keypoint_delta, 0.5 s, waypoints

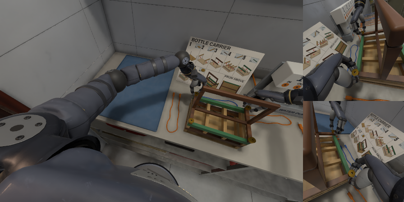R 503 510 317, -25 96 -13, -41 1 91, 20, tips 15 28 124, 24 64 125, 7 63 125, -10 40 65, -21 39 59. L 251 509 410, 5 96 -27, -98 0 -18, 18, tips 15 -30 124, 24 -64 126, 6 -63 125, -10 -40 65, -21 -39 58. Base. Head 25 55. Camera 644, 0 82 57, 100 0 0

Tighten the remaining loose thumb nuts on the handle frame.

R501500470473500570524500539t502512497i499493498m499494497r500500495l501501496 L521500497477500521442501488t501490497i499508498m500505498r500500494l501499496 B500500500 E501499
